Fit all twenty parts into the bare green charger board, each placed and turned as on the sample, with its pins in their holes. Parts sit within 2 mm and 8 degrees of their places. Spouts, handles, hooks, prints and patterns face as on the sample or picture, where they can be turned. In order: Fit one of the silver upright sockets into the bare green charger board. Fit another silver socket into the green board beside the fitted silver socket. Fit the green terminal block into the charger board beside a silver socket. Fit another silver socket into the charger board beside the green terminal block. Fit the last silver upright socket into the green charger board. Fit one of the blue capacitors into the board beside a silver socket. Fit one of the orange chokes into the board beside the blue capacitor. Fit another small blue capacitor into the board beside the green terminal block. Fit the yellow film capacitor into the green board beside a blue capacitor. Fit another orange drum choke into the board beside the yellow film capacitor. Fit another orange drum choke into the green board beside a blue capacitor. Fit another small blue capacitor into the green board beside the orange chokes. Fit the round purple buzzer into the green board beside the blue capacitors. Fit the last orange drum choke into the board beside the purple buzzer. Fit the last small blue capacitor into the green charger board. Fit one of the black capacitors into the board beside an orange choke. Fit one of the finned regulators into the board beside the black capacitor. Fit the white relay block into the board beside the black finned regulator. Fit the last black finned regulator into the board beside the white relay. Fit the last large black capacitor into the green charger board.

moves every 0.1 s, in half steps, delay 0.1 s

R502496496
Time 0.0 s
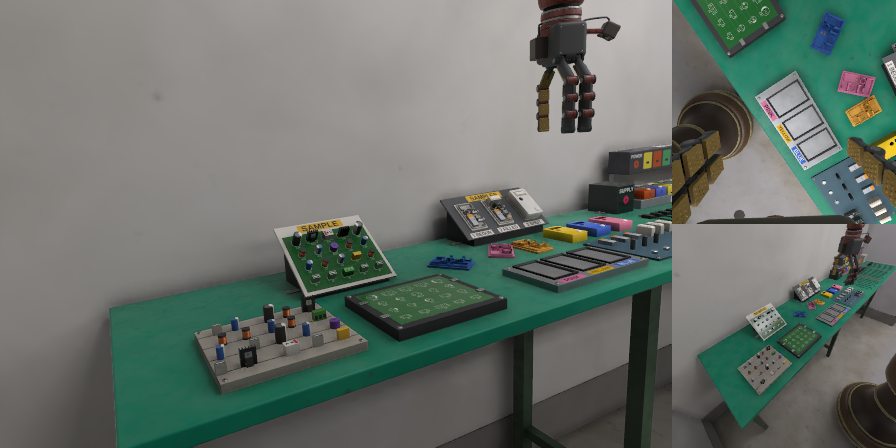C512 R598510464500600500506500600132e629383382

B502499500
B508498500
R500498500 B517496500
B525493500
B531491500
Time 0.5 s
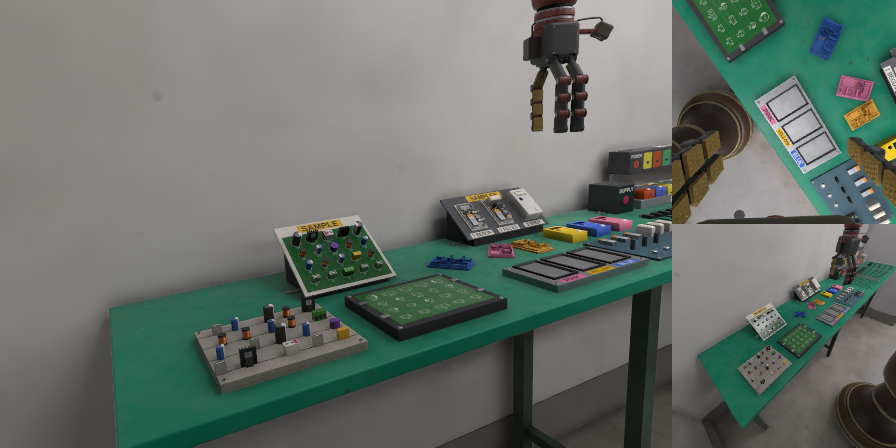C512 R594509466500600500507500600132e625383383

B536490499
B540489499
B542488500
B542488500
B541489500
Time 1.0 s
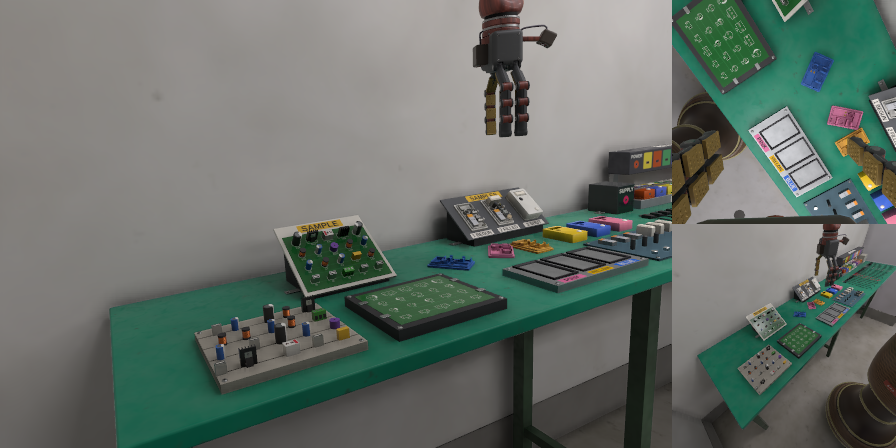C512 R573510473500600500507500600132e606383390

B538490500
B532491500
B526492499
B519494499
B511497500
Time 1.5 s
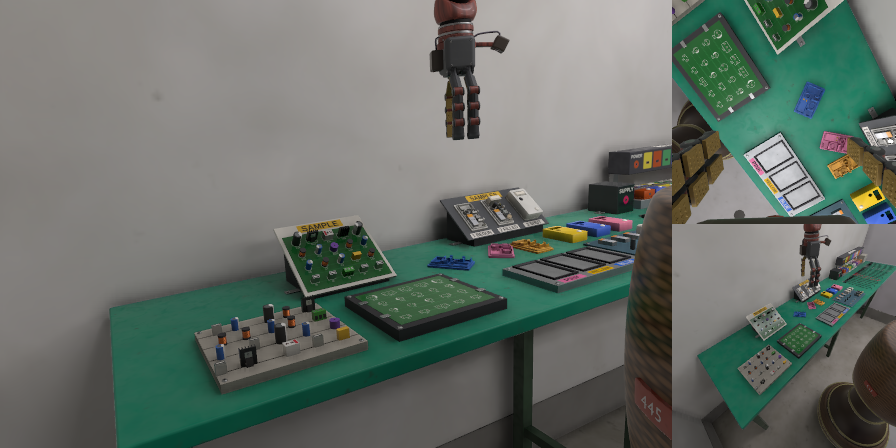C512 R556510479500600500507500600132e588383396

hold
hold
hold
hold
hold
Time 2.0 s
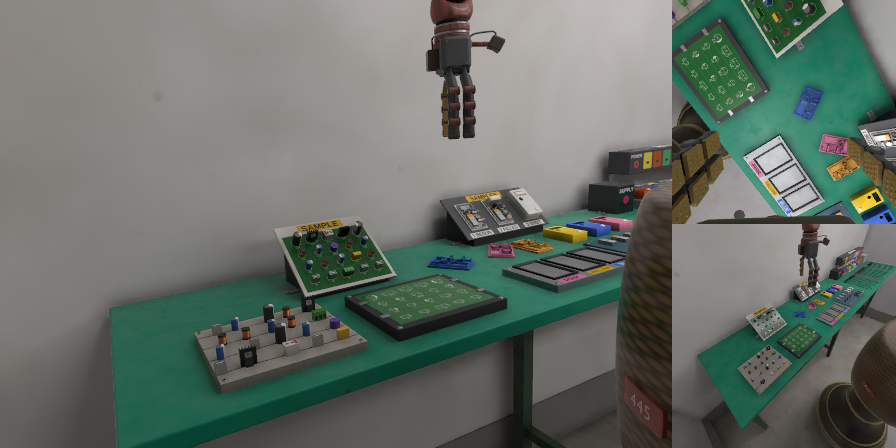C512 R555509479500600500507500600132e586383397

R488502488500498500500
R477504475500494500500
R462508459500490500500
R448512448500488500500
R434520439500484500500
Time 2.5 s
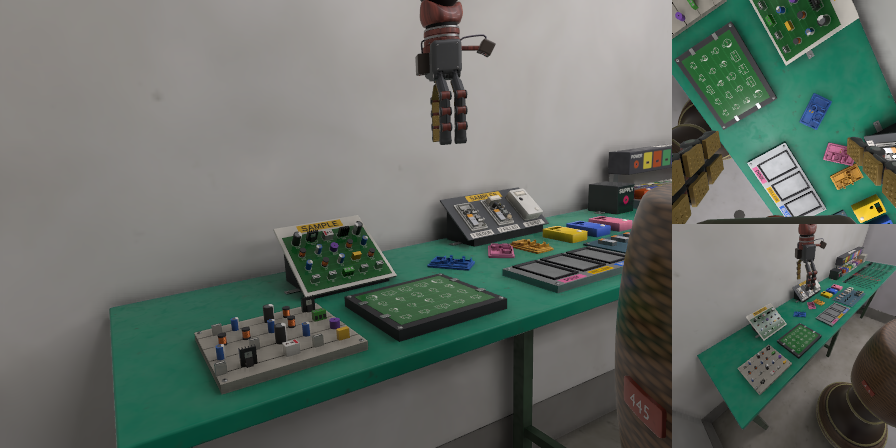C512 R548512474501600500502500600132e583383395

R425524434500482500500
R424524432499482502500
R425524430499484502500
R427526431499484502500
R424526432499482502500
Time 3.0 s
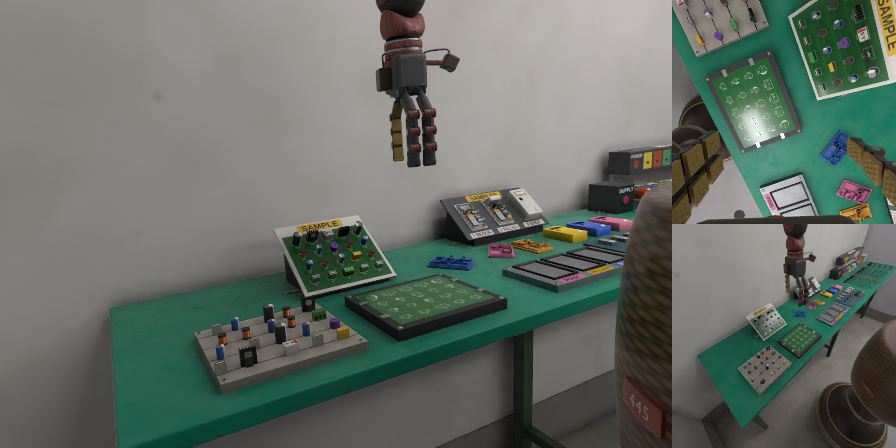C512 R528519456501600500486500599132e575383390

R425528430499482502500
R425530430499482502500
R427532431499482502500
R426532433499482502500
R424532432499482502500
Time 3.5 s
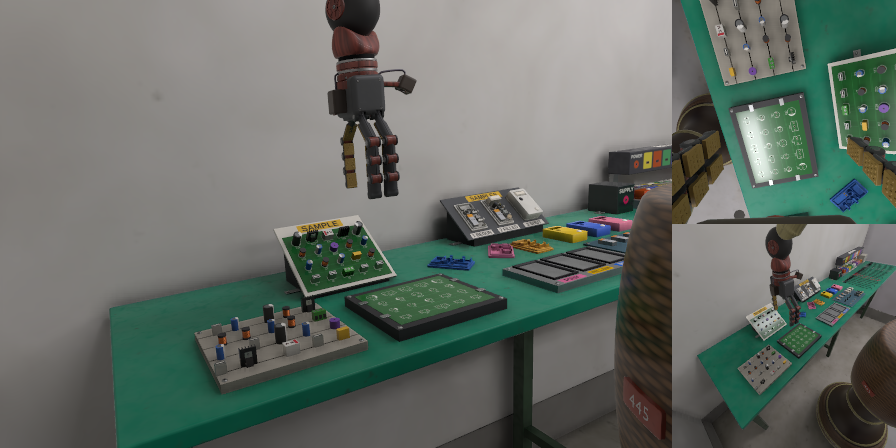C512 R507528438501600500470500595132e563386385

R426532433499484502500
R437528442499486502500
R453522455498488504500
R470512470498492504500
R483506480499496502500
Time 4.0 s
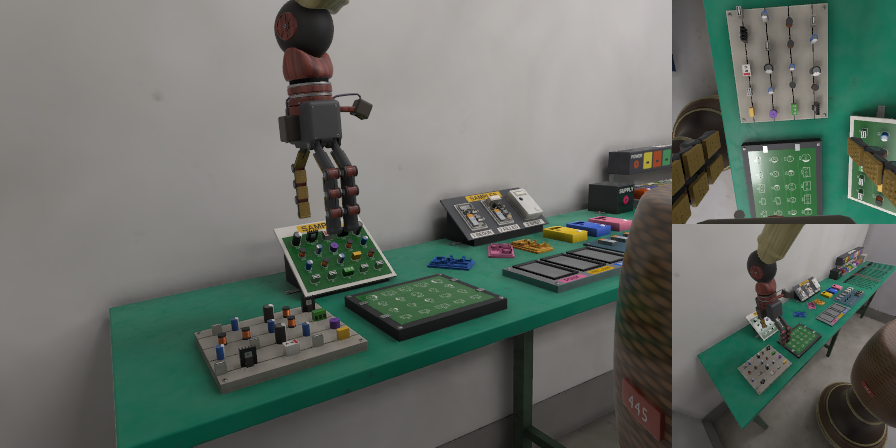C512 R490536423501600500457500590132e551392381

hold
R499498497
hold
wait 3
R502494496
R504492495
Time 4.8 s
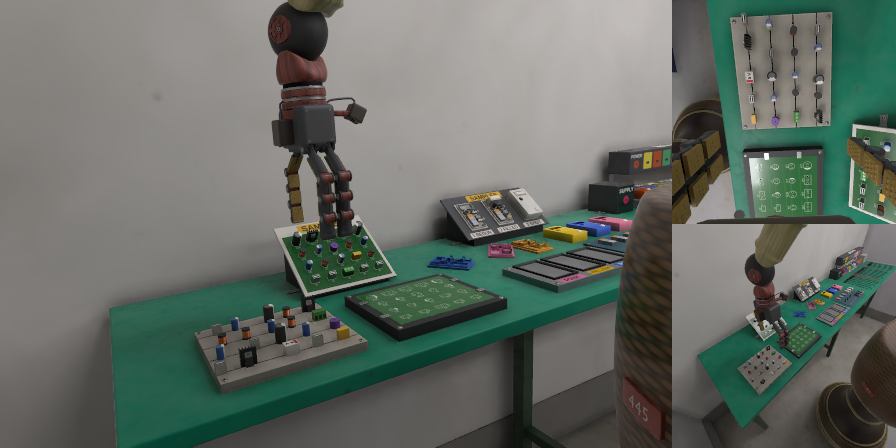C512 R488537421501600500456500590132e549393381

hold
hold
R501498498
hold
R501500494500498500460
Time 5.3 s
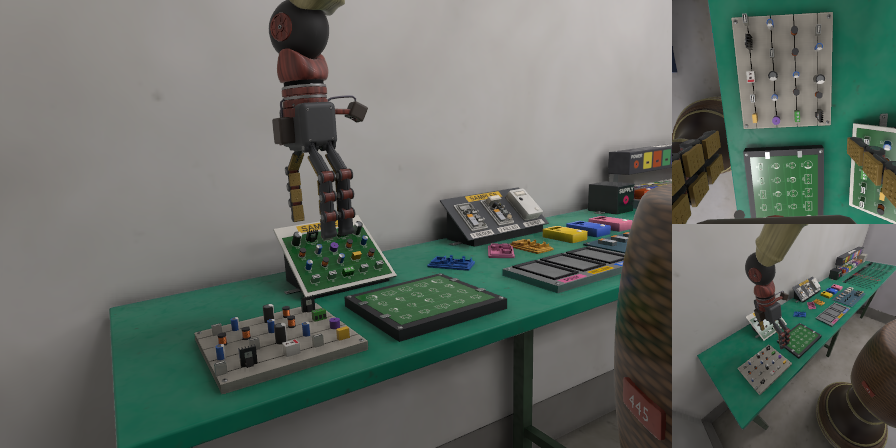C512 R488537421500600500456500590132e550392380

R502506487500498500460
R501518476500500500460
R498532463
R497548452
R496560445502500501460
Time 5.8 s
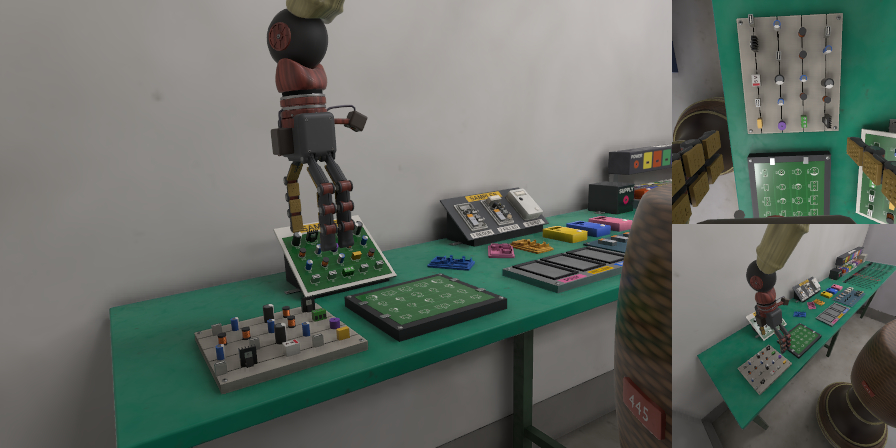C512 R488541416501600500456501590130e547394379

R497564447501498503460
R498558459499498502460
R501548471499500502460
R502536483499500502460
R503526490500500500460
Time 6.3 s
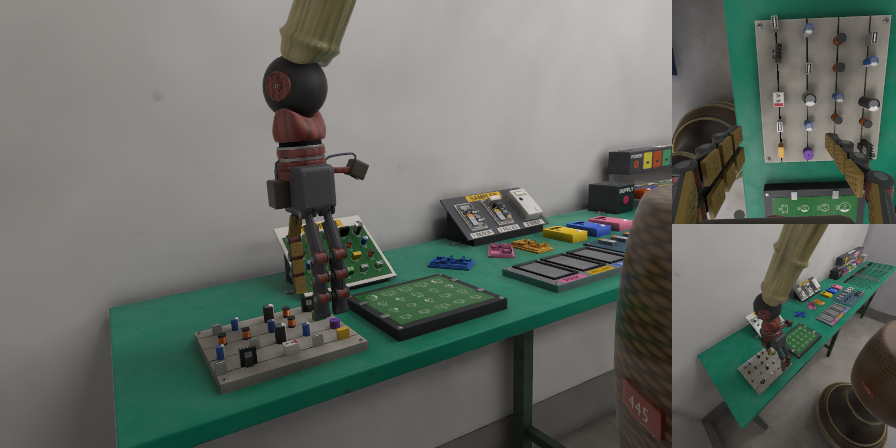C512 R487558405500600500456500590089e539402377

R502514496500500500460
R501506498500500500460
R501500498500500500460
R501496498500500500462
hold
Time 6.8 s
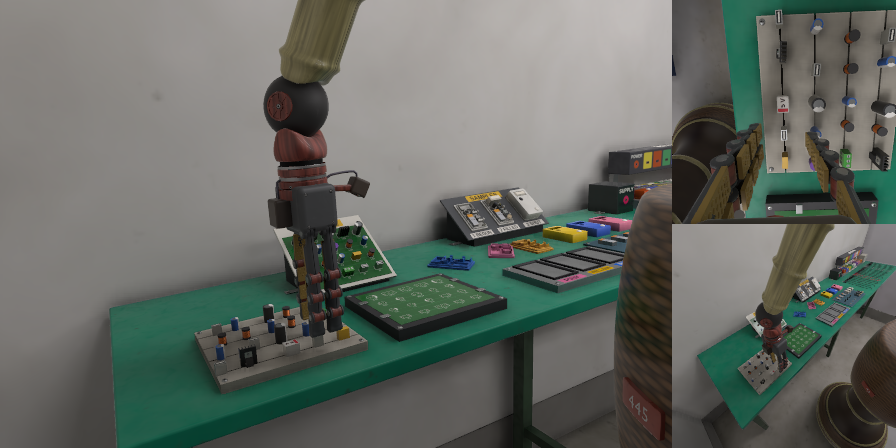C512 R487562404501600500455500590045e537405378

hold
R503496499
hold
R503500499
R501510498
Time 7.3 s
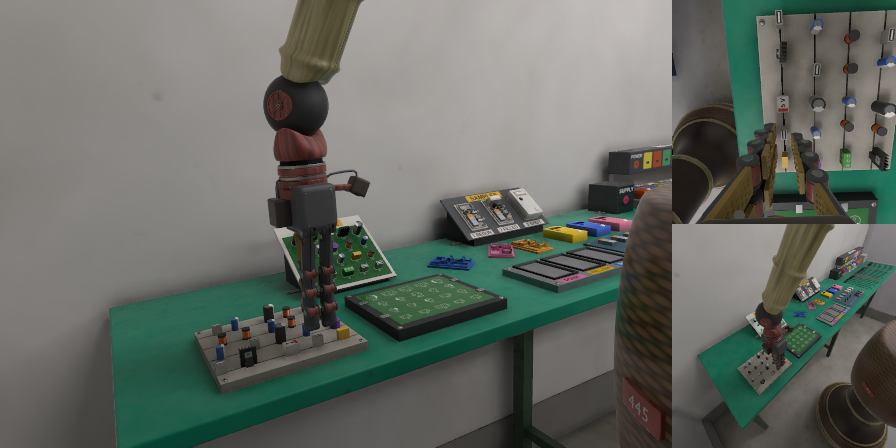C512 R487562404501600500455500590016e537405378

R501518498
R503524499
R504524497
R504520497
R501512498
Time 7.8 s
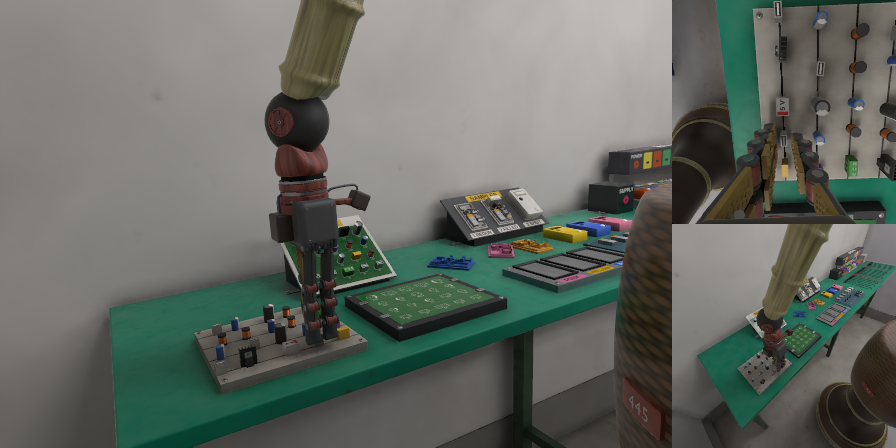C512 R487568404501600500455501590016e534409379

hold
hold
R503496499501500503483
hold
R501498498500500500500
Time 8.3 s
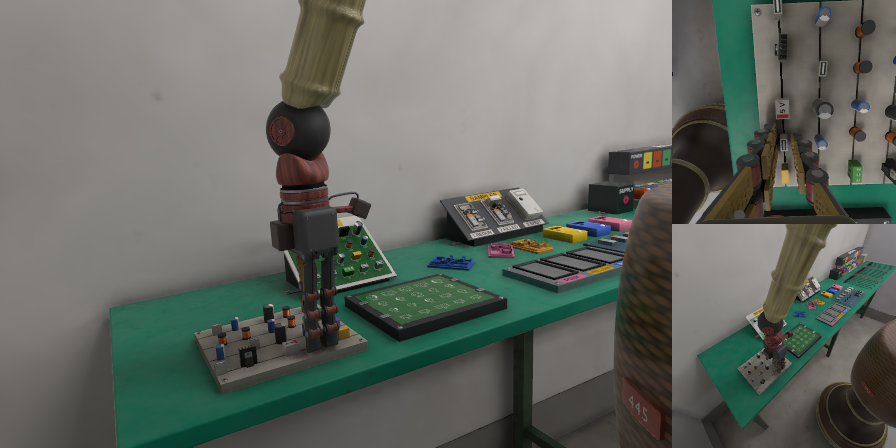C512 R487570404500600500455500590016e534410380

R501498498
hold
hold
hold
hold
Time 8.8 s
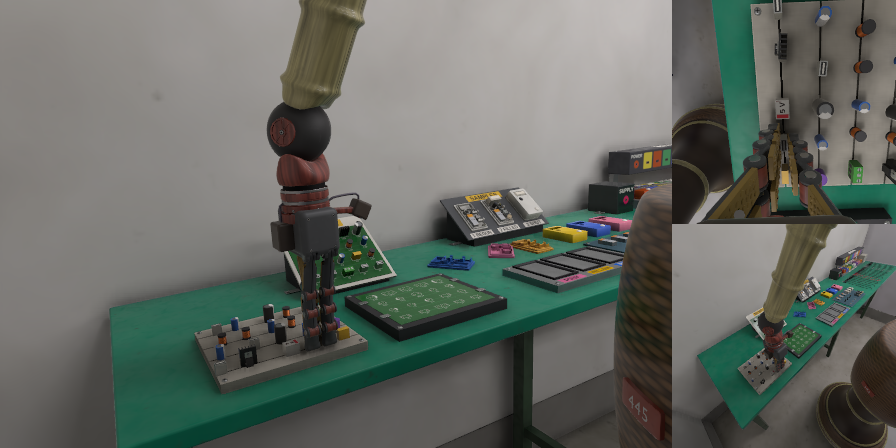C512 R487570404500600500455500590007e534410380

hold
hold
hold
hold
R501484498
R503470499
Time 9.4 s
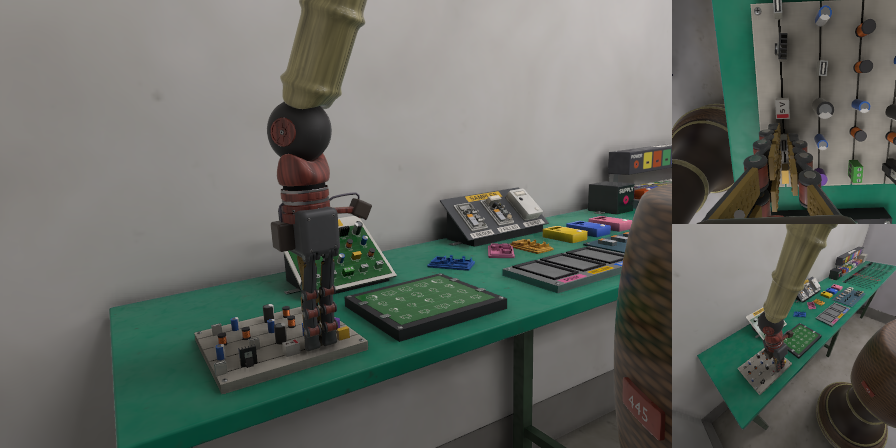C512 R487570404500600500455500590006e534410380

R513458504
R530456511
R557464524
R580478537
R592490543
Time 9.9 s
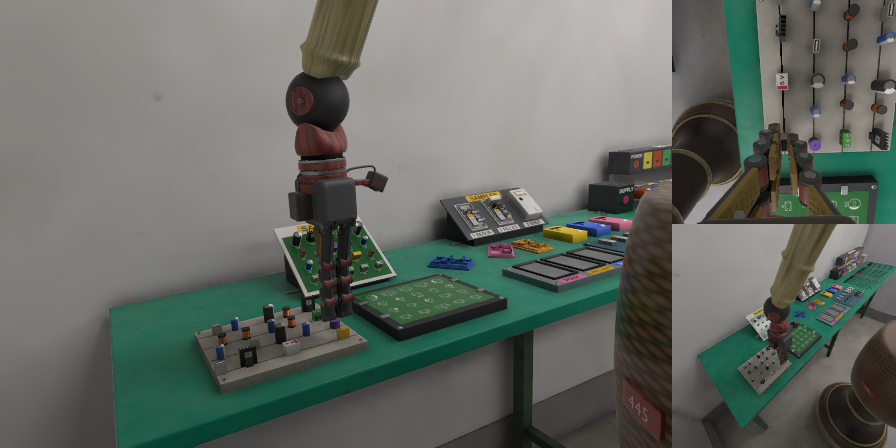C512 R495561408500600500455500589006e541402380

R594496544
R587504541
R574512534
R553518524
R533522514
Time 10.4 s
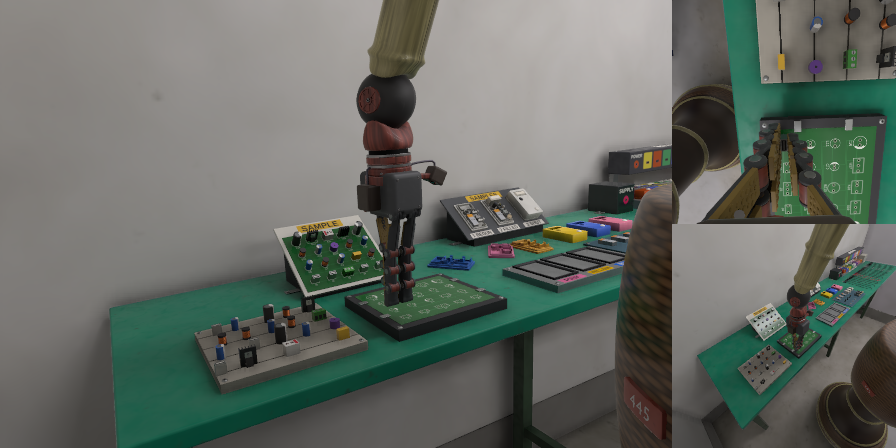C512 R518562419500600499456500590006e553399388

R517518506
R506512501
hold
hold
hold
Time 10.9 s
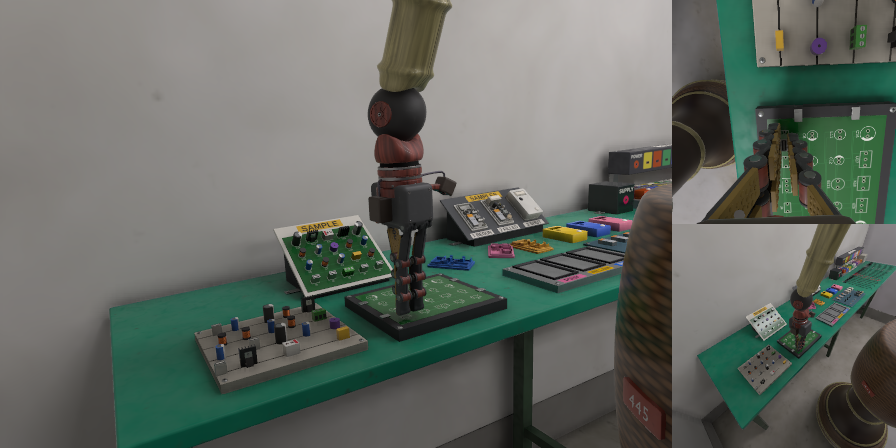C512 R520566420500600500455500590006e553402391

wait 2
R501500498500502500500
R501502498
R501504498
R501504498
R501506498
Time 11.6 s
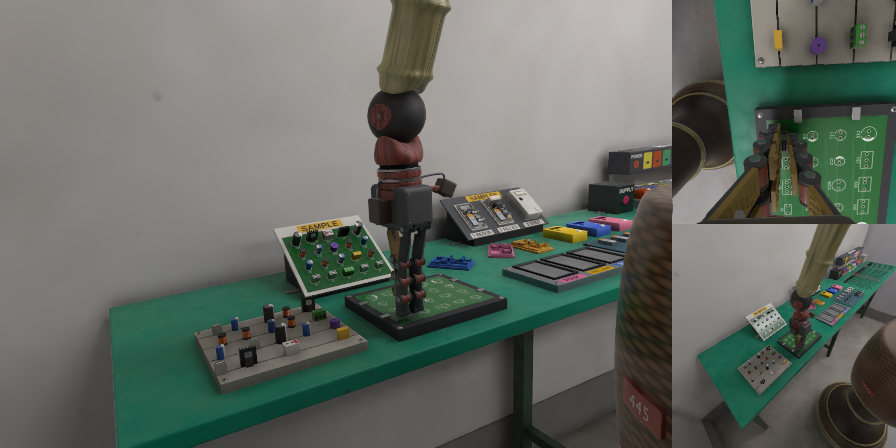C512 R520567421501600500456500590006e552403392

R503506499
hold
hold
R501496498
hold
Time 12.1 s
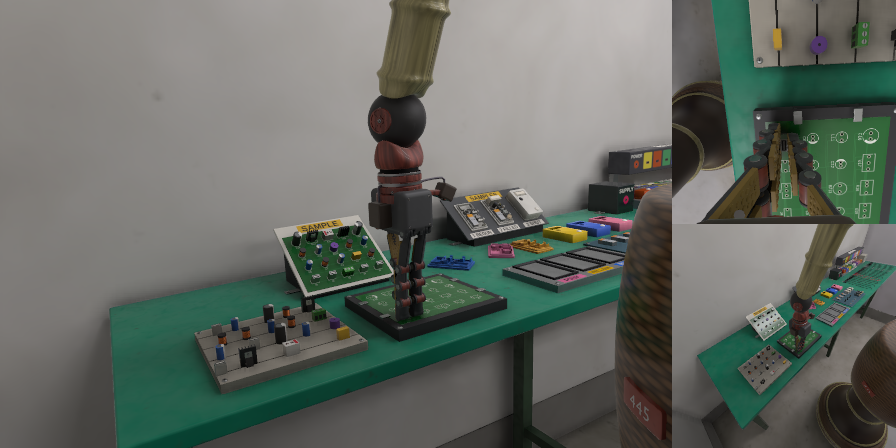C512 R520569421500600500456500590006e551404392

hold
hold
R503496499500500500510
R503496499500500500507
hold
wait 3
